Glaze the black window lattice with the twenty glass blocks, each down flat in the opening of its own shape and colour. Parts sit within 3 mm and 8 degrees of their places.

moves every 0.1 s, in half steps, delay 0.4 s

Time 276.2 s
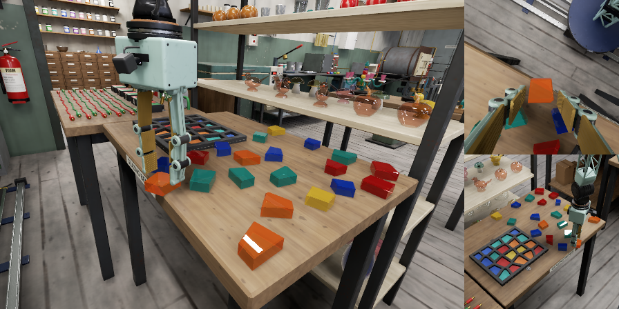C522 R467550365500600500415500553068e445350358

R500458500
R500480500
hold
hold
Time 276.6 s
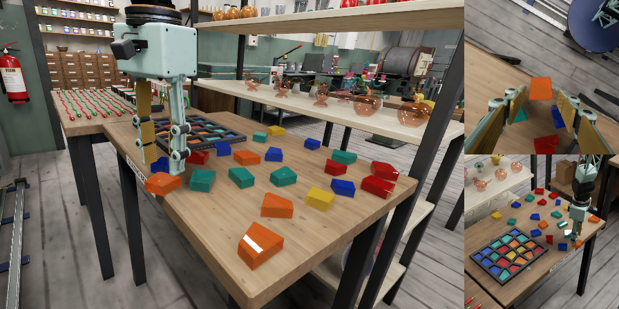C522 R467541365500600500415500553068e438344356

hold
R498502501
R498504501
R498508501
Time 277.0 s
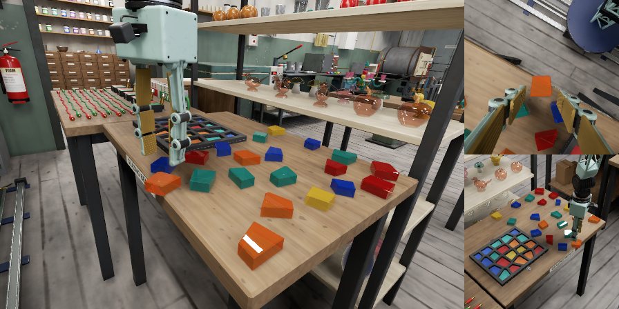C522 R467540365500600500415500553068e436342355

R498512501
R498512501
R499508502
R499504502
hold
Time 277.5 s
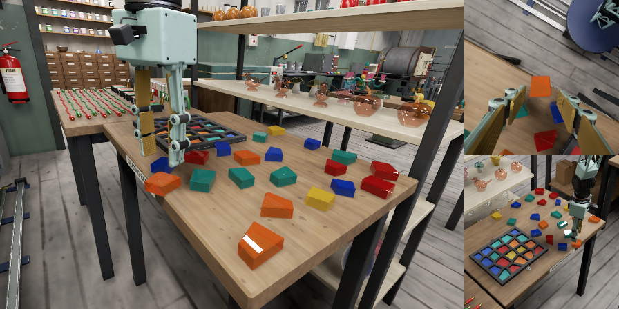C522 R467542365500600500415500553068e437343356

hold
hold
R501516498
R501532498
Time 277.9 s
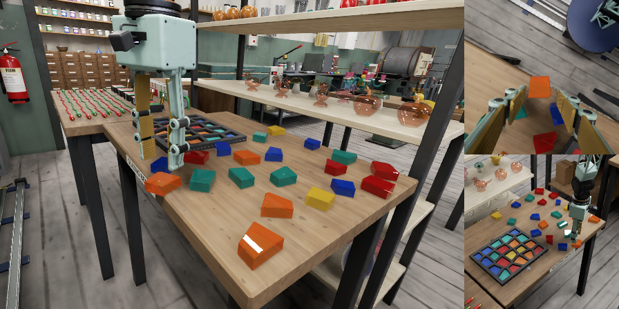C522 R467543365500600500415500553068e438344357

R502538501
R500528500501500498495
R500520500
R500512500
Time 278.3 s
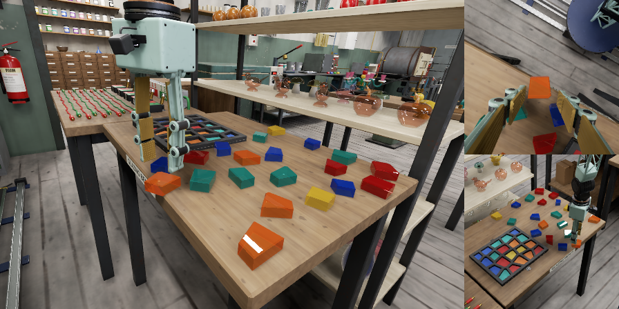C522 R467546365500600500415500553068e441347357

hold
hold
R500500500500500500485
hold
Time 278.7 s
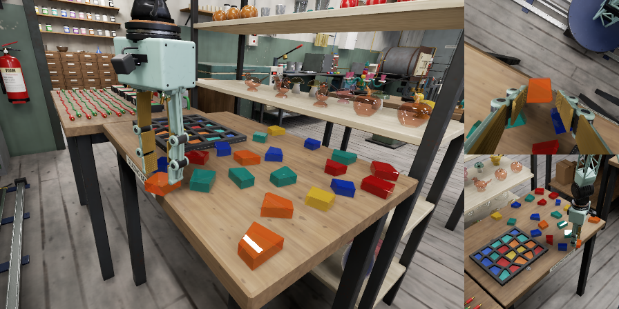C522 R467551365500600500415500553063e445351358

hold
hold
R500506500
hold
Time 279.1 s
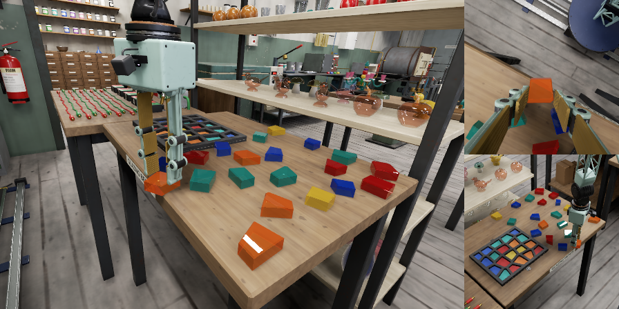C522 R467550365500600500415500553050e444350358

hold
R500500500
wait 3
R500502500500500500520
hold
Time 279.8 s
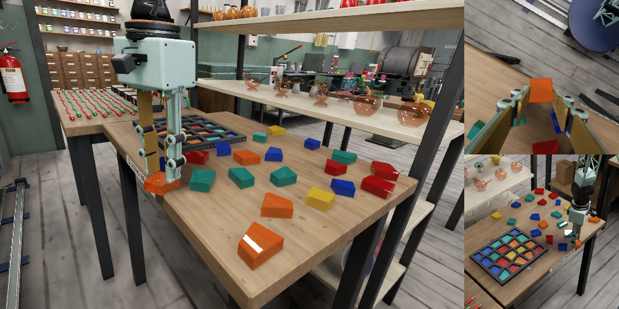C522 R467550365500600500415500553048e444350358

hold
hold
R500492500
R500478500
R500462500
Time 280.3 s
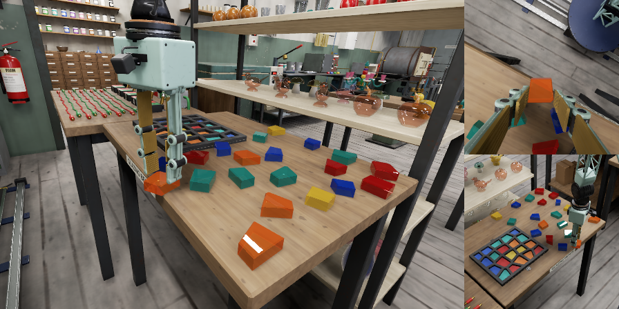C522 R467551365500600500415500553068e445350358

R500450500
R500454500
R500474500
R500494500
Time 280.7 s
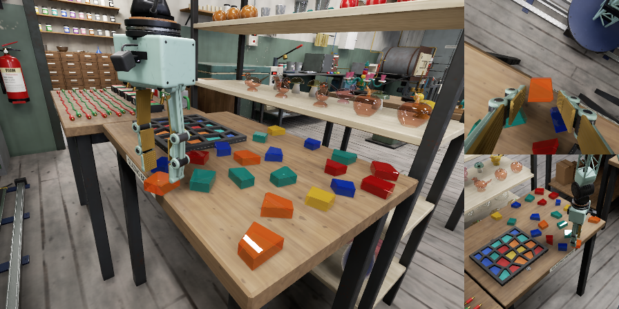C522 R467546365501600500415500553068e441347357

hold
hold
R499504502
R499506502
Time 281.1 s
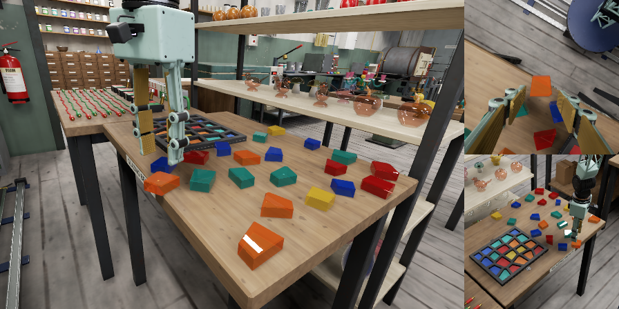C522 R467540365501600500415500553068e436342356

R499508502
R498510501500502500500
R498510501
R498508499
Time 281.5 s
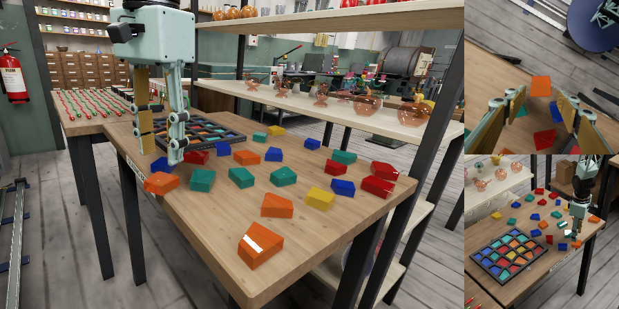C522 R467540365500600500415500553068e436342356

R500504500
R500502500
hold
hold
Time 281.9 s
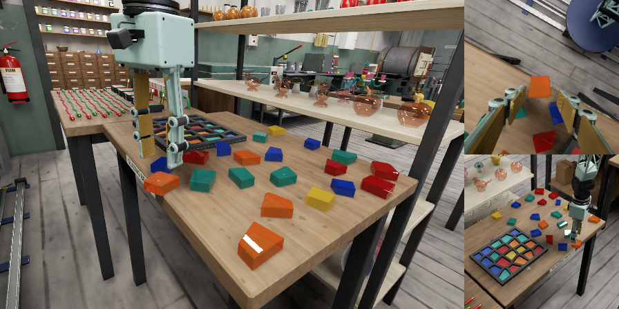C522 R466542366500600500416500554068e438344357

R500516500
R500532500
R500538500
R500530500500500500495
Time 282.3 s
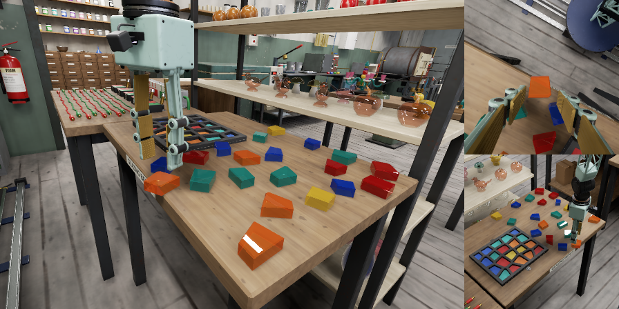C522 R466543366500600500416500554068e438344357

R500520500
R502512501
hold
R500500500
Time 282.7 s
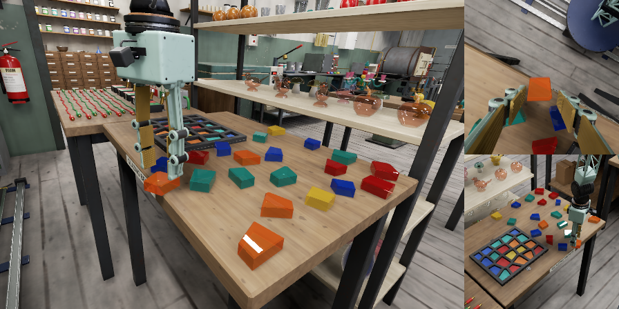C522 R466549365500600500416500554066e444349359

hold
R500500500500500500485
hold
hold
hold
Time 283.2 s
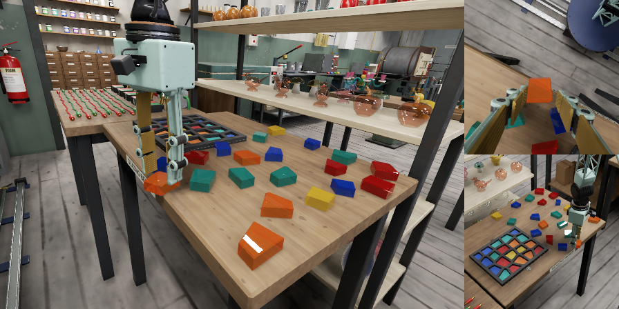C522 R466551366500600500416500554063e445351359

hold
hold
R500500500
hold
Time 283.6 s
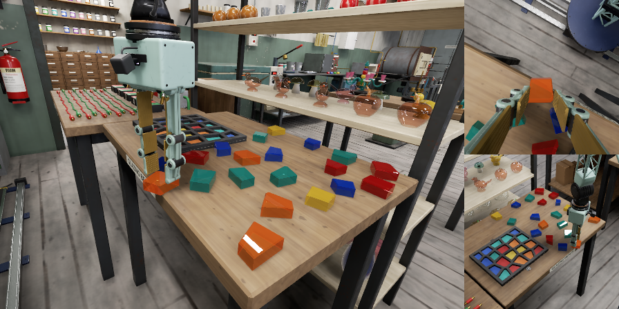C522 R466550365500600500416500554050e444350359

hold
hold
R500500500
hold
hold
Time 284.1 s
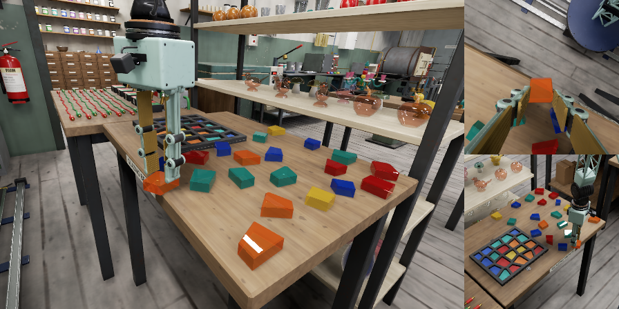C522 R466550365500600500416500554048e444350359

hold
hold
R500500500500500500520
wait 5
R500492500
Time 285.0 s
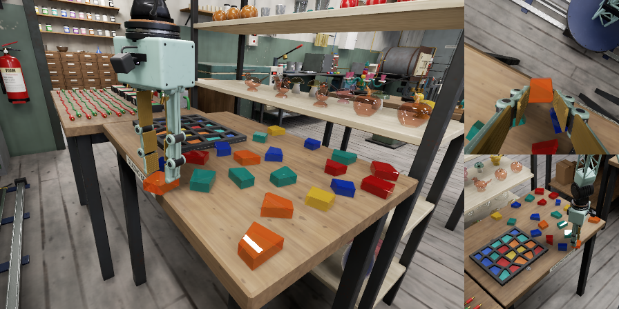C522 R466550365500600500416500554064e444350359

R500476500
R498458499
R498448499
R500458500
R500480500
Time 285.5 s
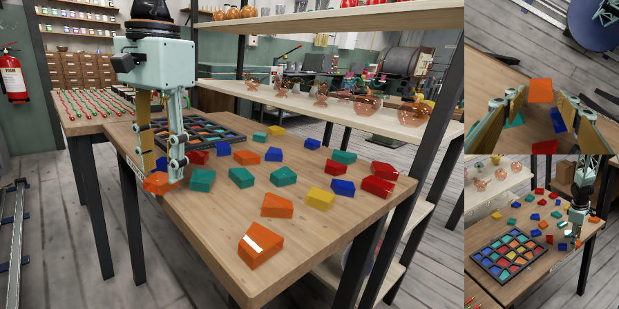C522 R466549365500600500416500554068e442348358

hold
hold
hold
R500502500
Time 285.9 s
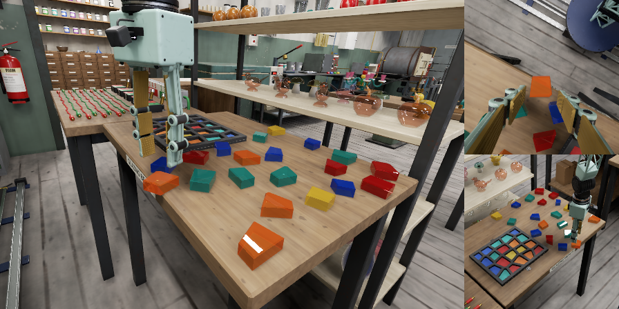C522 R466540365500600500416500554068e436341356

R498506501
R498508501
R498510501
R499510502
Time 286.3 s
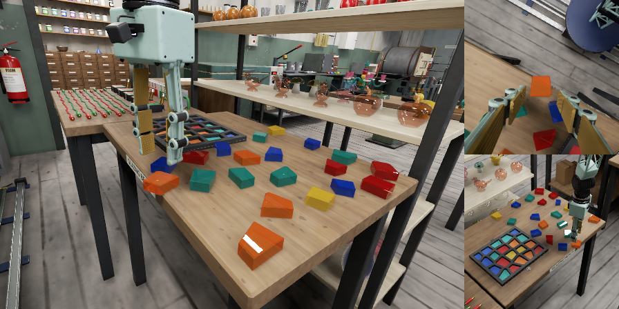C522 R466540365500600500416500554068e436342356

R499510502
hold
hold
hold
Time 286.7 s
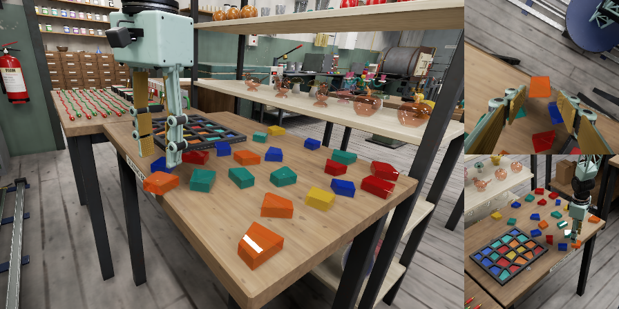C522 R466542366500600500416500554068e437343357

R500516500
R500532500
R500538500
R500530500501500498495
R500520500
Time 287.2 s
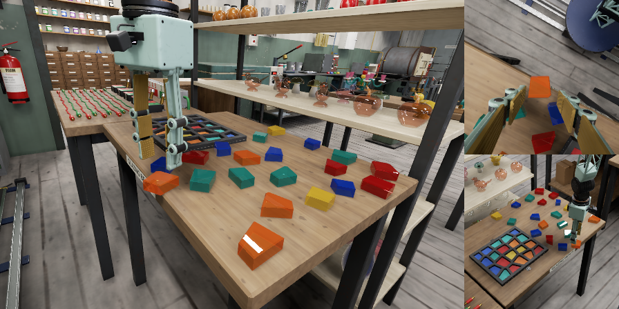C522 R466543366500600500416500554068e439345357

R502512501
hold
hold
R498500499500500500485
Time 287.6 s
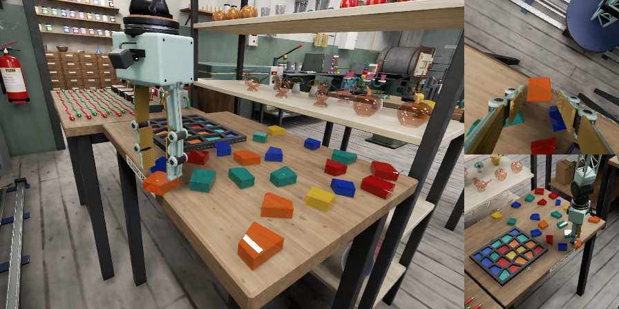C522 R466550366500600500416500554065e444350359

hold
hold
R500504500
hold
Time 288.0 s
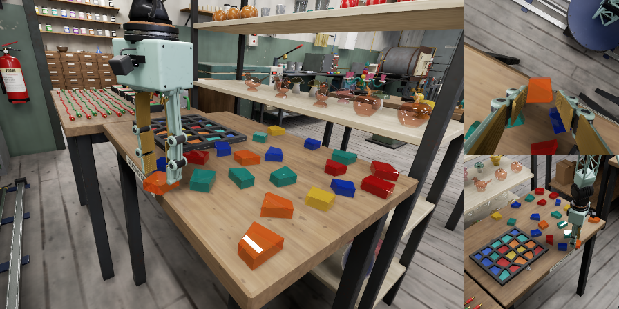C522 R466551366501600500416500554060e444350359

hold
R500500500
hold
hold
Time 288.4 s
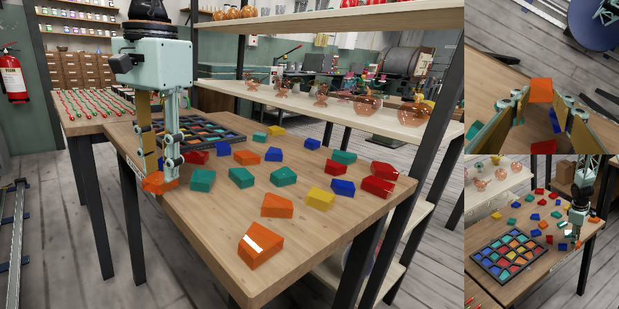C522 R466550366501600500416501554050e444350359

hold
R500500500
hold
hold
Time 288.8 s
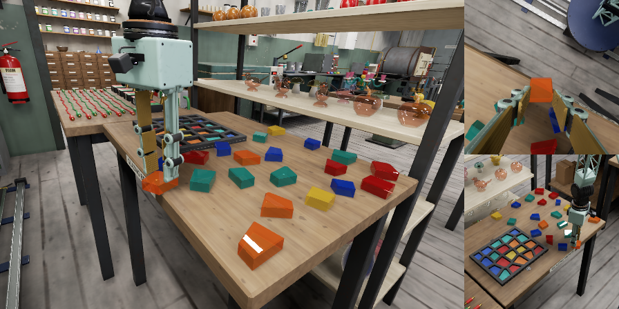C522 R466550366501600500416500554048e444350359

hold
hold
R500500500500500500520
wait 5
R500492500
R500476500
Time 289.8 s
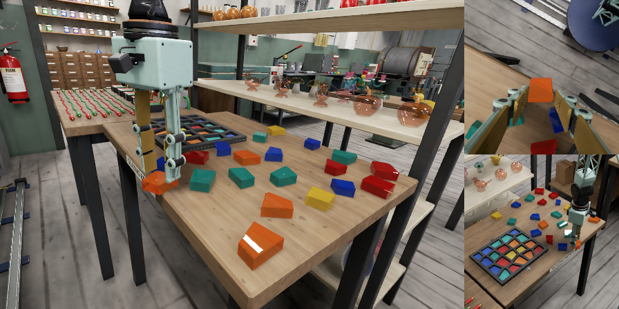C522 R466550366501600500416500554068e444350359

R500458500
R500448500
R500458500
R500480500
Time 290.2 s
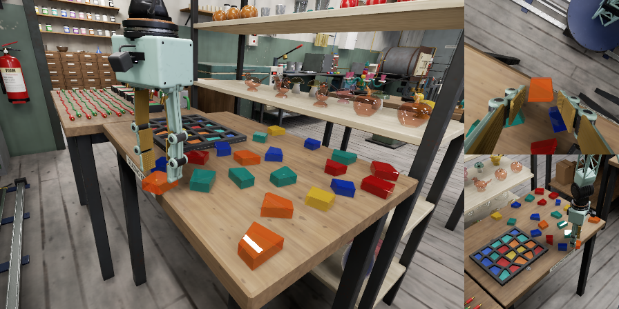C522 R466548366501600500416500554068e442348358

hold
hold
hold
R500502500
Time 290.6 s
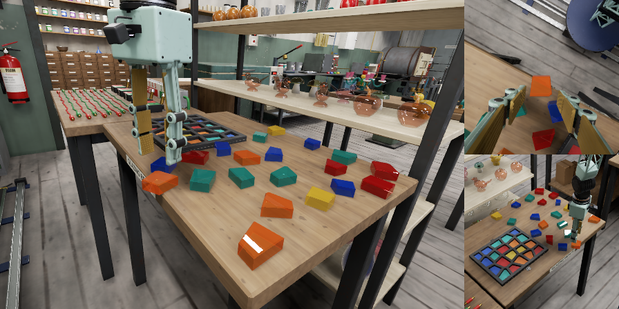C522 R466540366501600500416501554068e435341356

R498506499
R498508501
R498510501
R498510501
R498510501
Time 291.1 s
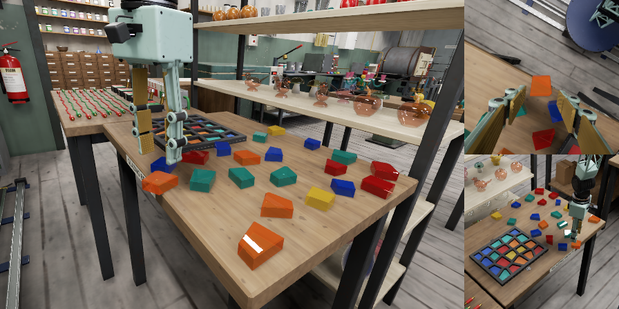C522 R466540366501600500416500554068e436342357

hold
hold
hold
R501516498500502500500
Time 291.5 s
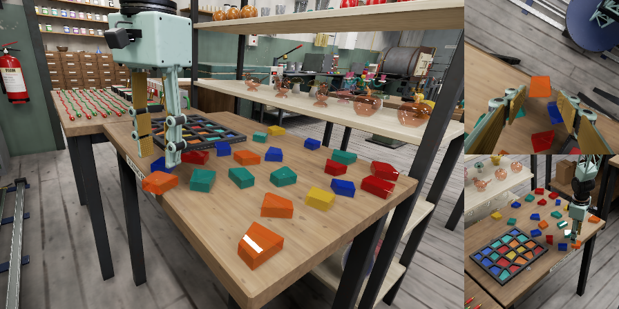C522 R465542366501600500416500554068e437343357

R501532498
R502538501
R500530500500500500495
R500520500
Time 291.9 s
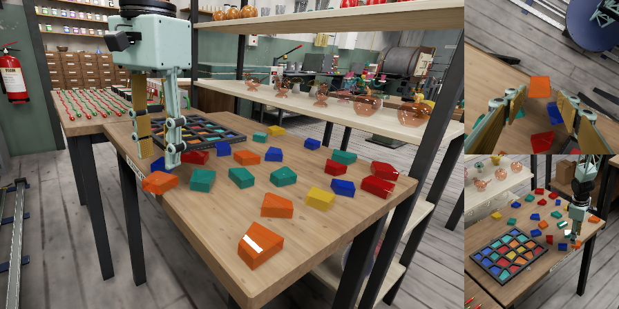C522 R465545366501600500416500555068e438344358

R500512500
hold
R500500500
hold
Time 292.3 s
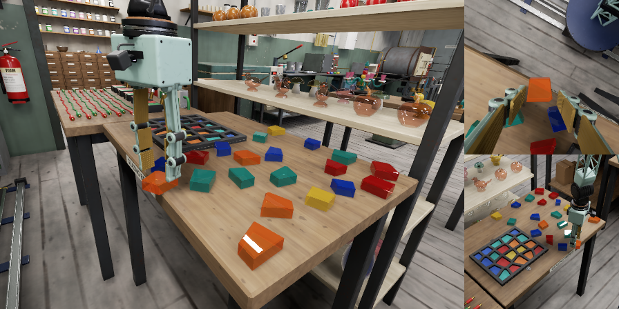C522 R465551366500600500416500555063e444350359

R500500500500500500485
hold
hold
hold
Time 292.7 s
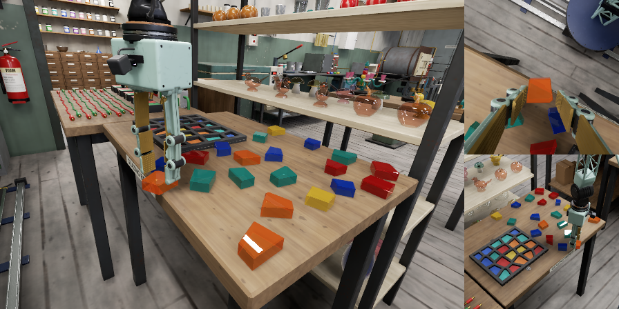C522 R465551366500600500416500555060e444350360

hold
hold
R500500500
hold
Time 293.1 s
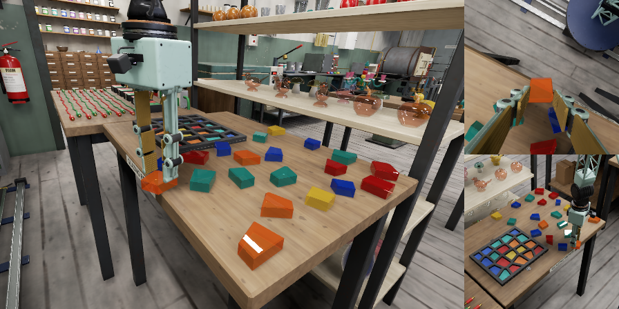C522 R465550366501600500416500555050e444350359

hold
hold
R500500500
hold
hold
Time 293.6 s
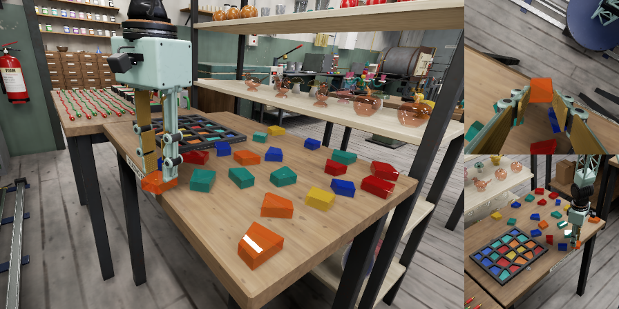C522 R465550366500600500416500555048e444350359

hold
hold
R500500500500500500520
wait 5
R500492500
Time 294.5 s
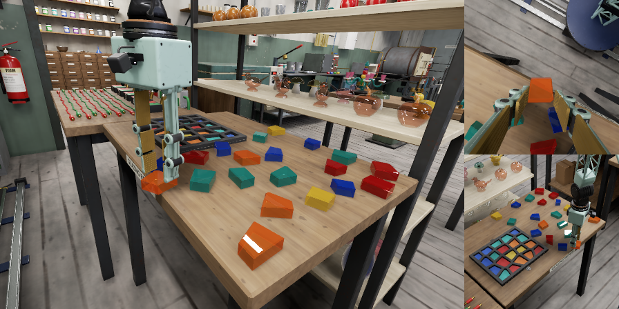C522 R465550366500600500416500555067e444350359

R500476500
R498458499
R500448500
R500458500
R500480500
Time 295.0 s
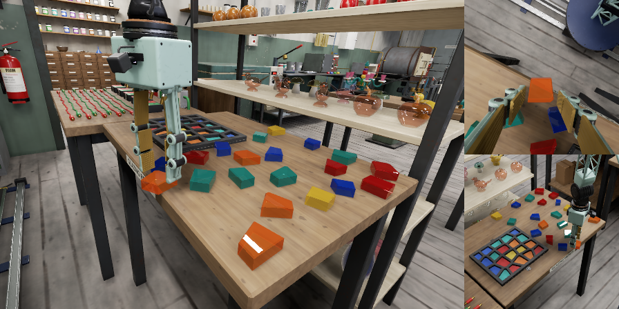C522 R465549366500600500416500555068e442348359

hold
hold
hold
R500502500
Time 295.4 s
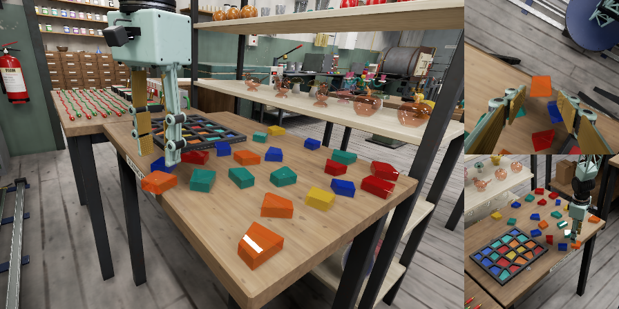C522 R465540366501600500416501555068e435341357

R499506502
R498510501
R498510501500502500500
R498510501
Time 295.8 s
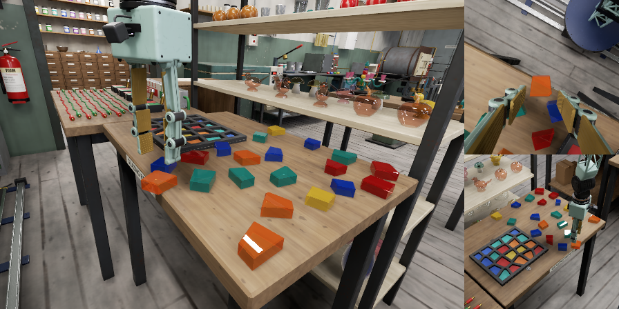C522 R465540366500600500416500555068e435341357

R499508502
R500506500
hold
hold
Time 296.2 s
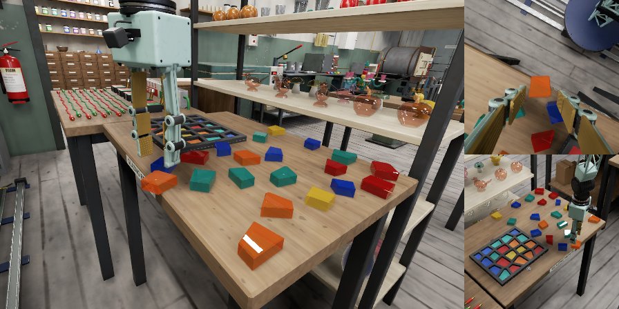C522 R465542366500600500417500555068e437343358

hold
R500516500
R500532500
R500536500
R500528500500500500495
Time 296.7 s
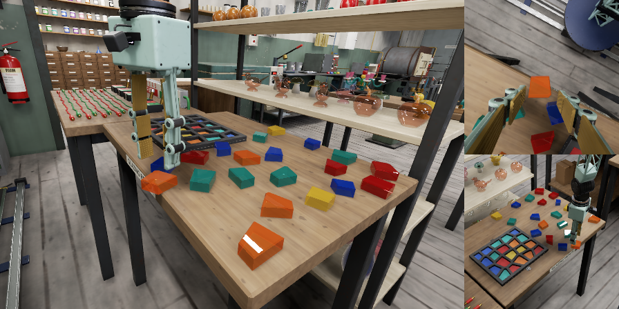C522 R465543366500600500417500555068e438344358

R500518500
R500514500
hold
hold
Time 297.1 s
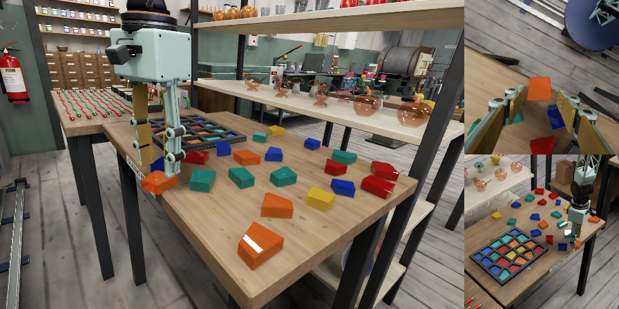C522 R465549366500600500417500555068e443349359

hold
R500500500500500500485
hold
hold
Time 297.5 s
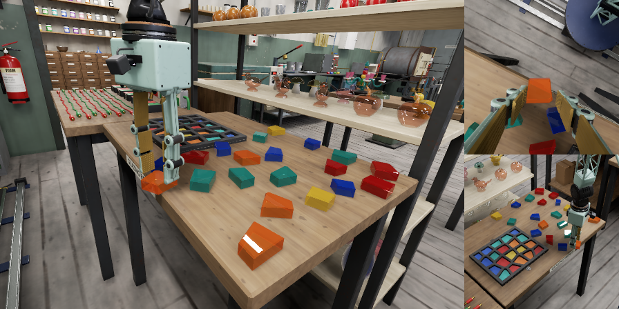C522 R465551366500600500417500555063e444350360

hold
hold
hold
R500500500
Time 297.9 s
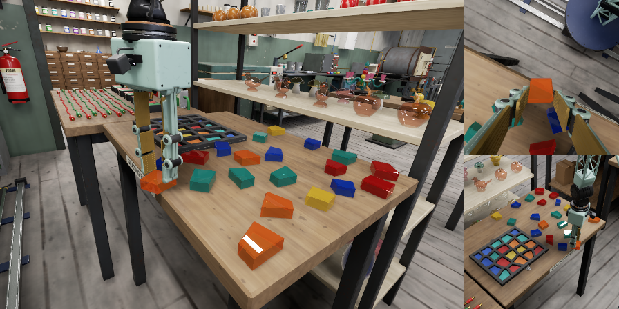C522 R465550366500600500417500555050e444350360

hold
hold
hold
R500500500500500500520
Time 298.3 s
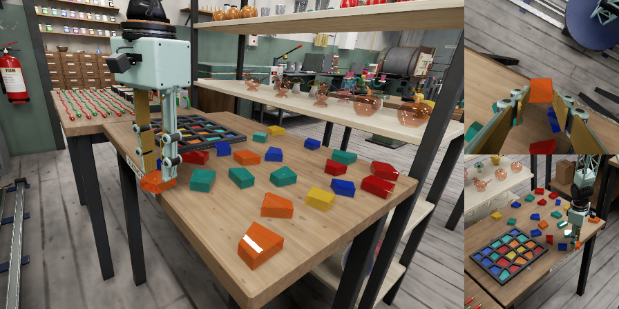C522 R465550366500600500417500555049e444350360

hold
hold
hold
hold
hold
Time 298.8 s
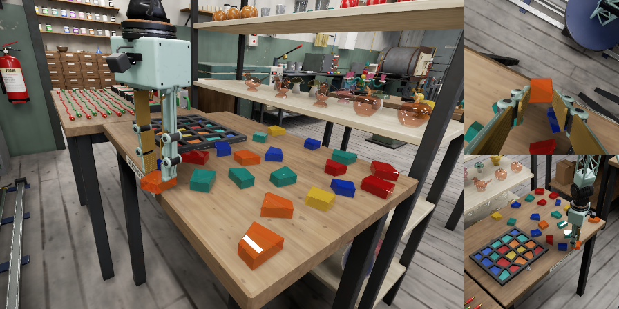C522 R465550366500600500417500555049e444350360

R500494500
R500480500
R500462500
R500450500
